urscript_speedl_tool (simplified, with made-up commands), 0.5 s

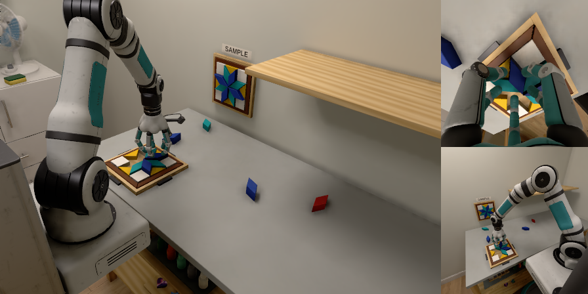R -214 656 1032, 0 100 -1, -72 0 -69, 52, tips 0 -34 146, 33 -11 146, 20 27 147, -20 27 146, -32 -10 146. Base. Camera 722, 2 52 85, 100 -4 0

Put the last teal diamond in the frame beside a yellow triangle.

speedl(in_tool([-0.001, 0.000, -0.018, 0.00, 0.00, 0.00]), a=5)
rq_move(169)
set_thumb([0.000, 0.000, 0.000])
set_index([0.000, 0.000, 0.000])
set_middle([0.000, 0.000, 0.000])
set_ring([0.000, 0.000, 0.000])
set_little([0.000, 0.000, 0.000])
set_base([0.000, 0.000, 0.000])
